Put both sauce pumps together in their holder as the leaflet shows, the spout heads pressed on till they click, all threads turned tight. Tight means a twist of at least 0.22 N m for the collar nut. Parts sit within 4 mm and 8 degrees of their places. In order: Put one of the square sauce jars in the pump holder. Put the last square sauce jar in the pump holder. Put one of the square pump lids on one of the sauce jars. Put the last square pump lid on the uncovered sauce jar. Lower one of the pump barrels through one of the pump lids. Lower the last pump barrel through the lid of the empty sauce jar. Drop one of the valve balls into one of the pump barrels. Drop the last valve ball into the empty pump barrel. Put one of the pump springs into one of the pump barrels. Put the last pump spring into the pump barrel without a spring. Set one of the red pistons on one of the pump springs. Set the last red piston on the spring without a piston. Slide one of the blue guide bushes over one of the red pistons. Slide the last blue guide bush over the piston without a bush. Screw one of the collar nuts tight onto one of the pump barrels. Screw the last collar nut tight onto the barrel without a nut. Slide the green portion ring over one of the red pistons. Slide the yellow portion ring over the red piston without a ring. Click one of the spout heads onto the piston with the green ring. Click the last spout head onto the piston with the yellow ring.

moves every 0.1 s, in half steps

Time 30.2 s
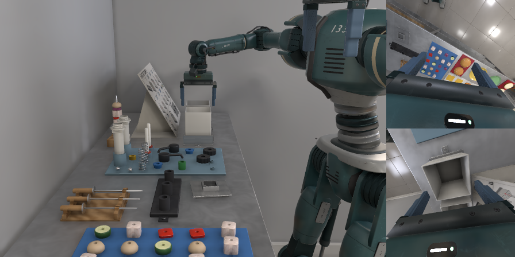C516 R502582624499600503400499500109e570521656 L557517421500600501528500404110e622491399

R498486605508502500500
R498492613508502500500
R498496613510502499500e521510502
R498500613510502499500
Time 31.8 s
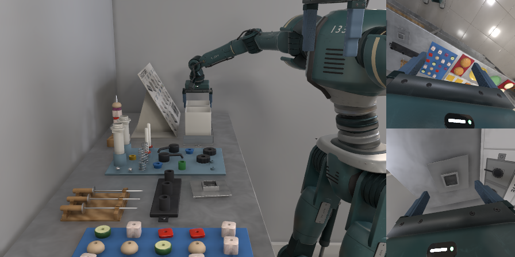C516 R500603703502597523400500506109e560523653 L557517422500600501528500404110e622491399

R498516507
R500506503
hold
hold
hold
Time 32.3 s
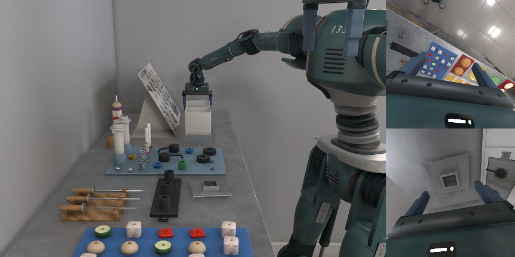C516 R500606704501597524400500506109e558523652 L557517422500600501528500404110e622491399

R499512499501502499460
R499524499501502499460
R499528499501502499460
R500524500500502500461
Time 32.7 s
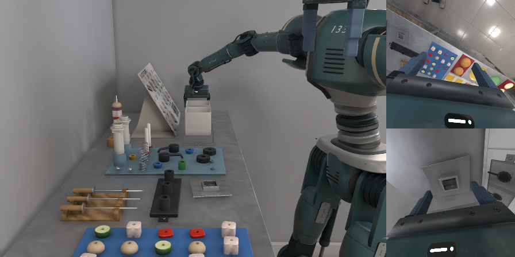C516 R500610704502597524400500507089e556525651 L557517422500600501528500404110e622491399

R499520501
R499520501
R500518500
R500516500
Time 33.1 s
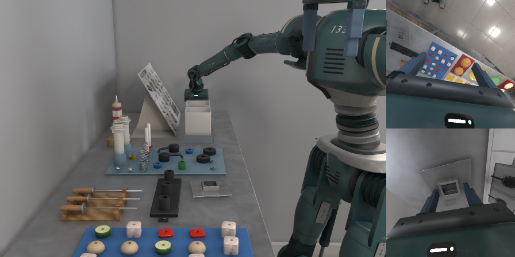C516 R500614704502597524400500508059e553527649 L557517422500600501528500404110e622491399

hold
R499504499
hold
R500500500
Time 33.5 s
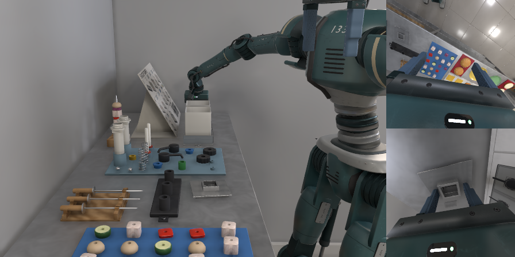C516 R500615704502597524400500508059e552528649 L557517422500600501528500404110e622491399

R500500500500500500481
hold
hold
hold
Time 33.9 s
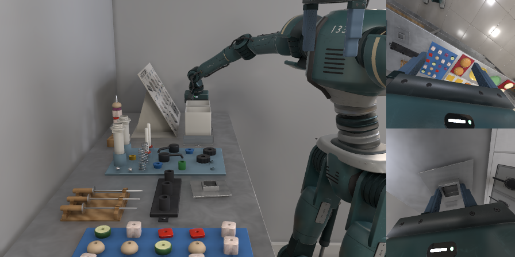C516 R500615704502597524400500508045e552528649 L557517422500600501528500404110e622491399

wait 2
R500498500500500500494
R500484500
R500468500
R501454499
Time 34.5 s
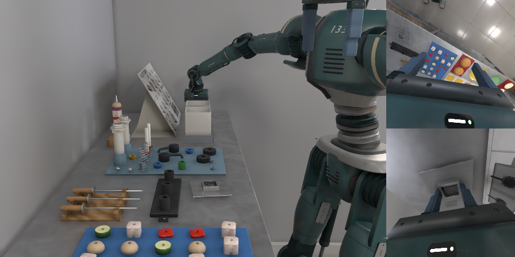C516 R500614704502597524400500508045e554526650 L557517422501600501528500404110e622491399

R502446496
R502436482
R502430463500498500500
R501424445
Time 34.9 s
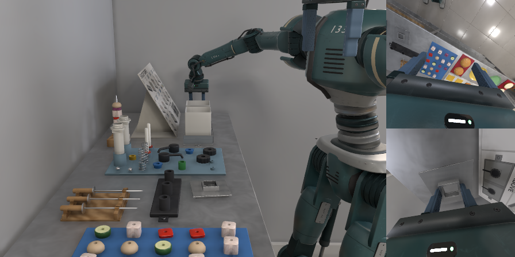C516 R500601701502597524400500507045e563522654 L557516422501600501528500404110e622491399

R500420432500498500500
R500420424500498500500
R502424417499496499500
R502432411
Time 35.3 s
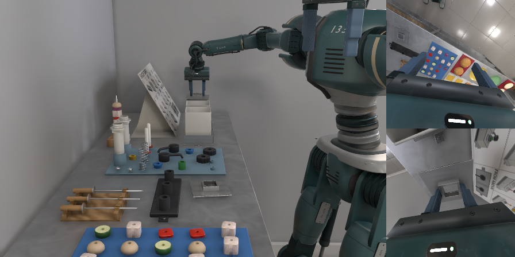C516 R501583685501597525400500505045e574521657 L557517422501600501528500404110e622491399

R501440407499496499500
R501454401e510506502 Le500498500
R501468401500496500500
R501490415499496501500
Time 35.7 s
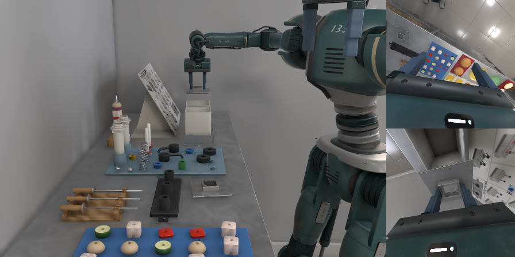C516 R501573666500597526400500503045e577522658 L557516422501600501528500404110e622491399

R501510434
R502524460
R501526483499498499500
R502516496
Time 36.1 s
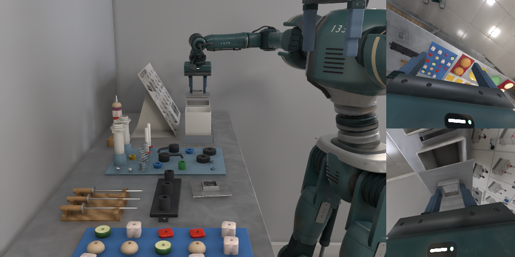C516 R501576657500597525400500501045e576521658 L557517422501600501528500404110e622491399

hold
hold
hold
hold
R498500486504500502500
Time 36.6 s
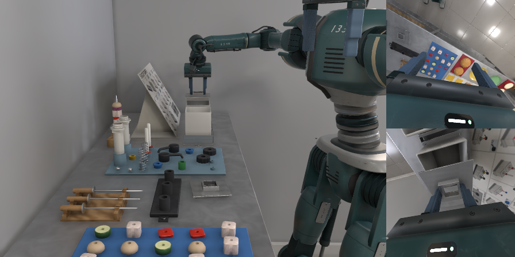C516 R501577657500597525400500501045e576521658 L557517422500600501528500404110e622491399

R498502472507500505500
R497506464508500506500
R500510470508500506500
R499514482
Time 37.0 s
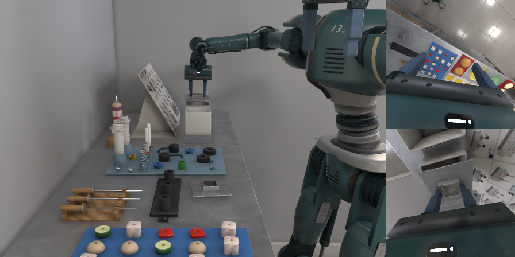C516 R501579651497595530400496501045e575521658 L557517422500600501528500404110e622491399

R500514492504498502500
R505510493
R507504490500500500500
R506502495497502497500
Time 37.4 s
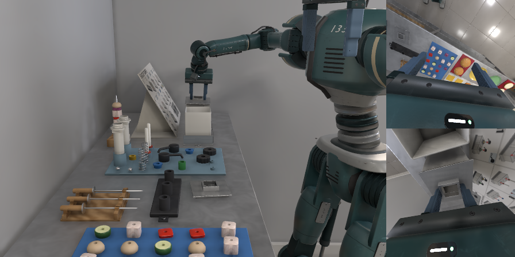C516 R502581649496595532400496500045e575521658 L557517422500600501528500404110e622491399

R501504499495500494500
R499506501492500491500
R499506501492500494500
R497504503496500496500
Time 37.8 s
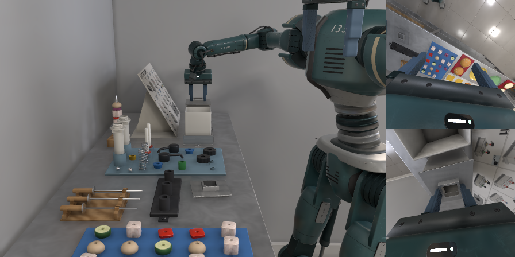C516 R502583649501596527400501501045e574521657 L557517422500600501528500404110e622491399

R498502504
hold
hold
hold
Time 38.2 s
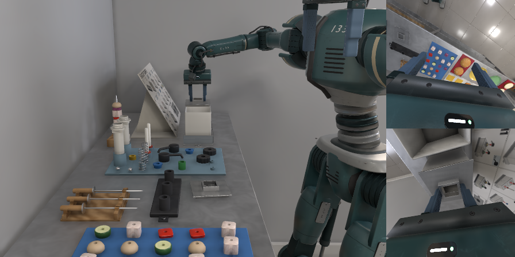C516 R501583650501597526400501500045e573521657 L557517422500600501528500404110e622491399

R500502500500500500514
hold
hold
hold
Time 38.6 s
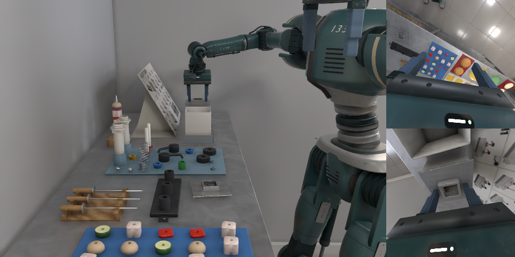C516 R501583650501597526400501500059e573521657 L557517422500600501528500404110e622491399

R500492500
R500478497
R501470480
R503474456497500500500
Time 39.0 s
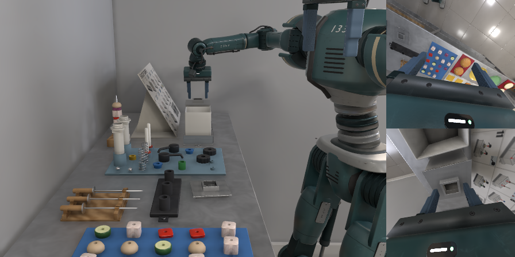C516 R502580648501597526400501500059e573521657 L557517422500600501528500404110e622491399

R503482429497498500500
R504492404494498500500
R506502388494498500500
R508508384494498500500
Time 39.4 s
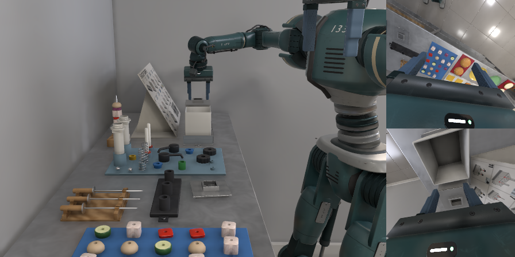C516 R503578627501597523400501499059e568520656 L557517422500600501528500404110e622491399

R511512384494496500500
R509514386492496500500
R506516386492498500500
R506516386493498501500e431490466 Le500500500
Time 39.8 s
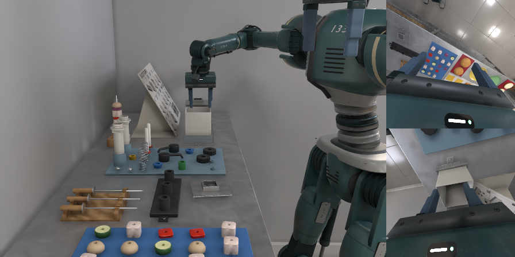C516 R504581603500598518400501497059e556520651 L557516422500600501528500404110e622491399

R508518384494498500500
R508518387494498500500
R509522389493496498500
R508522387492496500500
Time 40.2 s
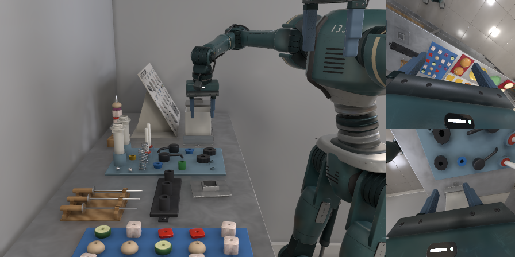C516 R506585580500599515400501495059e540518641 L557517422500600501528500404110e622491399

R508522387493498501500
R508522387493498501500e431504425
R508524387493496501500
R508524387493496501500
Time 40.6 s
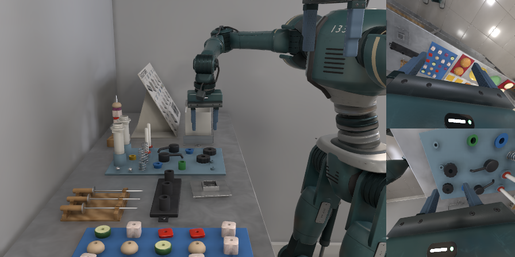C516 R508590556500599510400500493059e526520626 L557517422500600501528500404110e622491399

R508524387493498498500
R508526387493498498500
R508526387493496501500
R508528390493496501500e472518407
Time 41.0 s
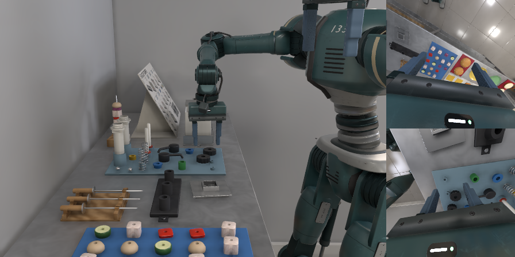C516 R510595533500600506400501490059e516524606 L557517422500600501528500404110e622491399

R508528390494498500500e477516401
R508530390494498500500
R507532396493496501500
R505532408
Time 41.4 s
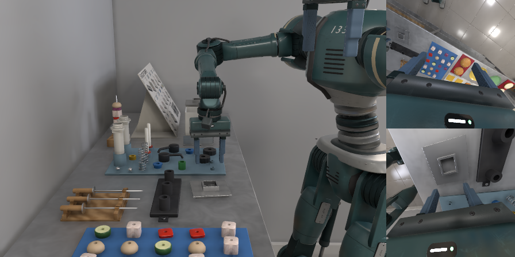C516 R511602511500600502401501489059e513529586 L557517421500600501528500404110e622491399

R504530431496498501500
R503526456
R501518480
R500508494497500500500
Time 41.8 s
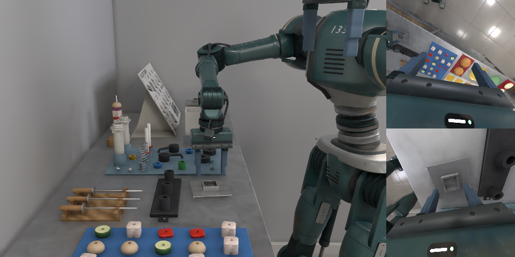C516 R512606502500600501401500488059e513533576 L557517422500600501528500404110e622491399

hold
hold
hold
hold
R497512497
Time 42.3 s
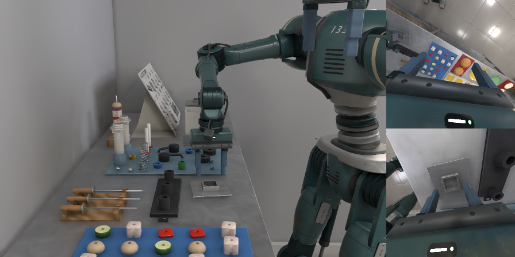C516 R512606502500600500401500488059e513533577 L557517422500600501528500404110e622491399

R496524496
R497534497501500501500
R499534499
R500530500
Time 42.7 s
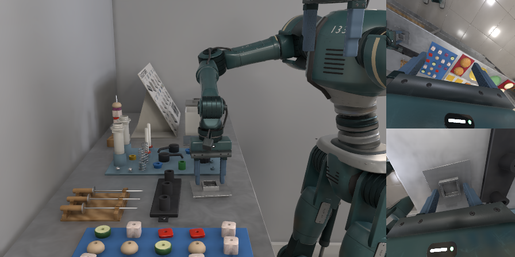C516 R511613502500600500401500488059e514536575 L557517422500600501528500404110e622491399

R501522501
R501514501
hold
hold
hold
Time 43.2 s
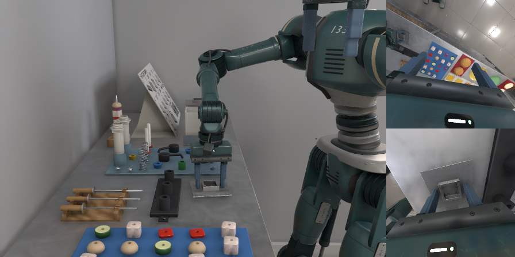C516 R512615502500600500401500488059e514538574 L557517422500600501528500404110e622491399

R500498500500500500481
hold
hold
hold
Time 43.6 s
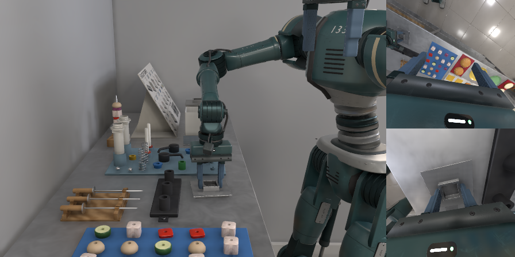C516 R512615502500600500401500488045e514538574 L557517422500600501528500404110e622491399

hold
R499500501500500500494
R499492499
R499476499
R499458499
R500448503
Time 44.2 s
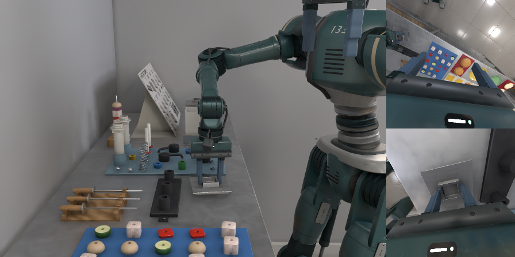C516 R511612502500600500401500488045e514536575 L557517422500600501528500404110e622491399

R501444513
R497448532
R495452559500502500500
R492456586
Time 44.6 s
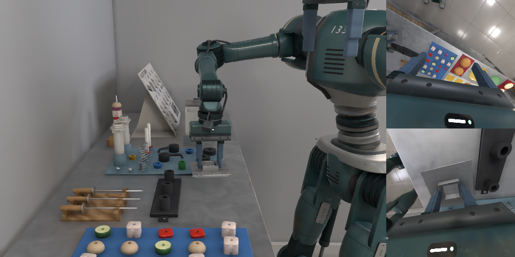C516 R511601508499600500401499489045e513530583 L557517421500600501528501404110e622491399

R491460600499504499500
R493464607
R493464607501504499500
R493466607e531474602
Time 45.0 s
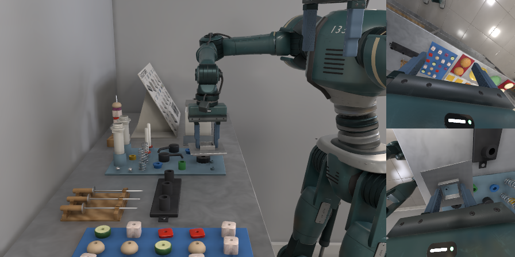C516 R509593530500600500400500491045e516525605 L557517422500600501528501404110e622491399

R493466607e538472598
R492468610500504500500e548474600
R491468609
R491468609501504499500
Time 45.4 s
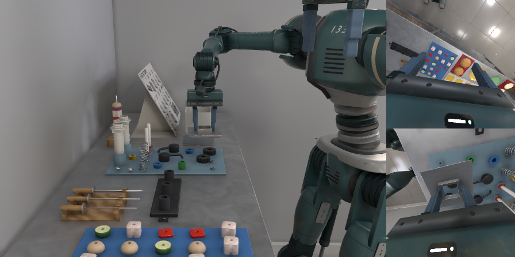C516 R508587550499600500400499493045e526520626 L557517422501600501528500404110e622491399

R493470607
R493470607500504500500
R491470609
R491470609500504500500
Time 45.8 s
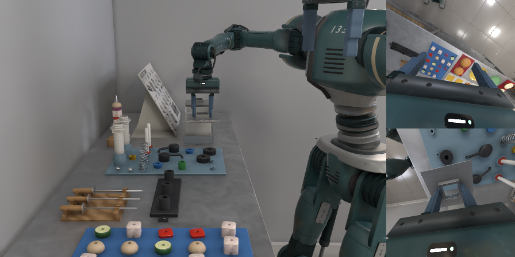C516 R506581572500600499400500495045e542519642 L557517422500600501528501404110e622491399

R491470609
R493470607503502500500
R491472609503504500500
R491472609
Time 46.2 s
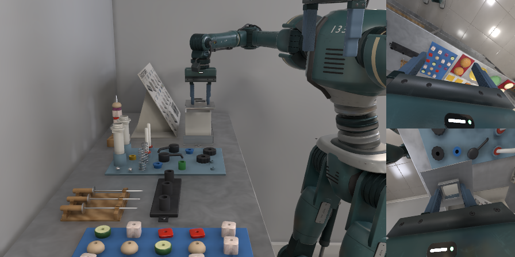C516 R504574597500600500400500497045e557519652 L557517422500600501528501404110e622491399

R491474609500504500500
R493478607
R493486596501502499500
R494494579501502499500
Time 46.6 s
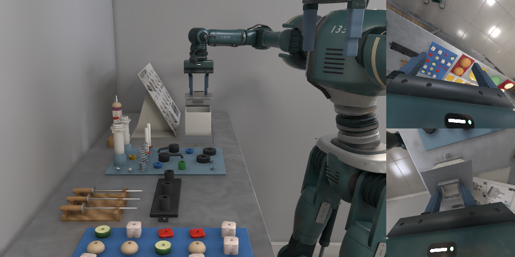C516 R502570619500600500400500499045e569520656 L557516422500600501528500404110e622491399

R495504554
R497516530501502501500
R500516511
R501508501
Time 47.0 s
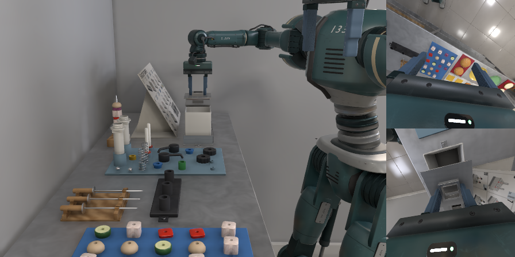C516 R502573627500600500400500500045e572520657 L557517422500600501528500404110e622491399

hold
hold
hold
hold
R499500487501500501500
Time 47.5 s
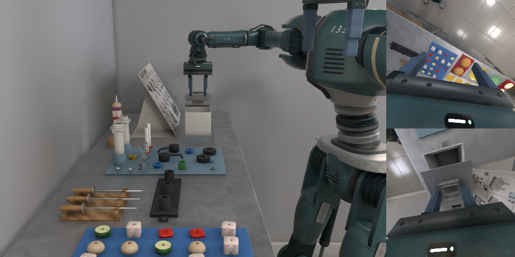C516 R502573627500600500400500500045e572520657 L557517422500600501528500404110e622491399

R498504472503500503500
R499512460507498505500
R499520460507498505500
R500526473507500505500
